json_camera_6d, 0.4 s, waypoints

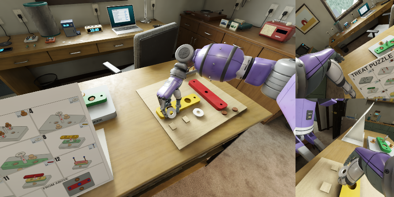R 95 55 495, 19 90 40, -89 33 -32, 25, tips 15 18 124, 15 72 125, 6 44 68, -10 41 61. L -512 33 96, 0 70 71, 46 63 -62, 96, tips 15 12 123, 21 -106 124, 4 -106 125, -13 -107 122. Base. Head -27 45. Camera 440, 0 -70 -71
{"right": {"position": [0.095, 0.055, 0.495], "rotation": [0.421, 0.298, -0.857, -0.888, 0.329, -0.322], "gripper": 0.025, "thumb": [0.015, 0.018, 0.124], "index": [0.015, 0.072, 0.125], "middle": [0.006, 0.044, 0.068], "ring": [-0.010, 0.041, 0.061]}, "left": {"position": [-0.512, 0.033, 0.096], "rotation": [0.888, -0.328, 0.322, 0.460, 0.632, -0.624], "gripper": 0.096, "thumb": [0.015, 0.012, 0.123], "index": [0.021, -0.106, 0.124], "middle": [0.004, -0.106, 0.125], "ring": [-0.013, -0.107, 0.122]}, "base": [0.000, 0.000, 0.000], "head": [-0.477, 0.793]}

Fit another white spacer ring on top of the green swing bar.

{"right": {"position": [0.086, 0.032, 0.494], "rotation": [0.413, 0.522, -0.746, -0.908, 0.296, -0.295], "gripper": 0.010, "thumb": [0.015, 0.023, 0.124], "index": [0.016, 0.066, 0.125], "middle": [0.006, 0.044, 0.069], "ring": [-0.010, 0.041, 0.061]}, "left": {"position": [-0.512, 0.034, 0.096], "rotation": [0.888, -0.328, 0.322, 0.460, 0.632, -0.623], "gripper": 0.096, "thumb": [0.015, 0.012, 0.123], "index": [0.021, -0.106, 0.124], "middle": [0.004, -0.106, 0.125], "ring": [-0.013, -0.107, 0.122]}, "base": [0.000, 0.000, 0.000], "head": [-0.478, 0.793]}
